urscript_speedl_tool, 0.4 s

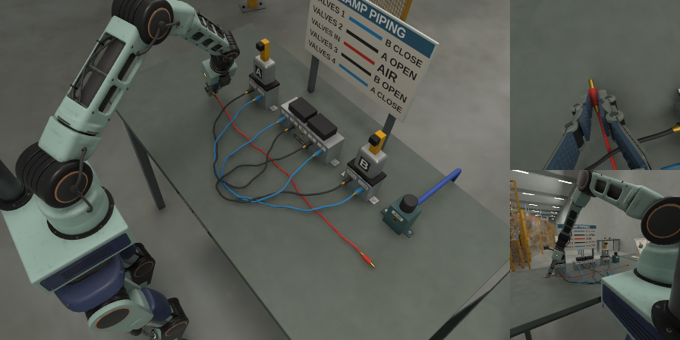R -144 941 1025, -23 90 36, 84 -1 54, 12. Base. Camera 1008, 0 81 59, 100 0 0

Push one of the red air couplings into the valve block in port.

speedl(in_tool([-0.053, 0.022, -0.147, -0.30, 0.00, 0.65]), a=5)
rq_move(255)
set_base([0.000, 0.000, 0.000])
